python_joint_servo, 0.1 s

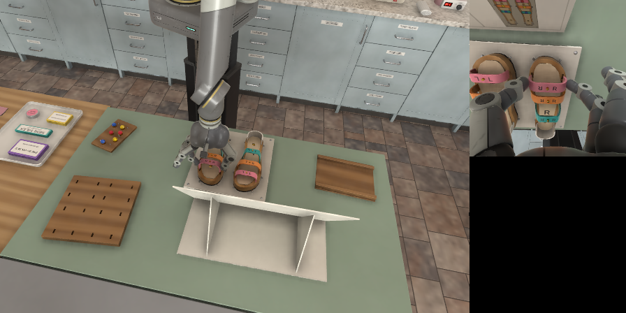R joints -53 51 -10 118 29 16 81, 379 303 84, 0 -1 -100, 34 -94 1, 67, tips 0 -46 176, 30 100 173, 0 44 178, -30 100 174. Torso joints 959. Base. Camera 919 665 847, -59 -30 -75, -51 86 6
arm.servo_j([-0.923, 0.898, -0.174, 2.055, 0.499, 0.279, 1.410])
arm.gripper.move(0.067)
arm.move_thumb(0.000, -0.046, 0.176)
arm.move_index(0.030, 0.100, 0.173)
arm.move_middle(0.000, 0.044, 0.178)
arm.move_ring(-0.030, 0.100, 0.174)
torso.move(0.959)
base.move(0.000, 0.000, 0.000)

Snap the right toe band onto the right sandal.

arm.servo_j([-0.913, 0.898, -0.166, 2.055, 0.501, 0.277, 1.405])
arm.gripper.move(0.052)
arm.move_thumb(0.000, -0.041, 0.175)
arm.move_middle(0.000, 0.037, 0.177)
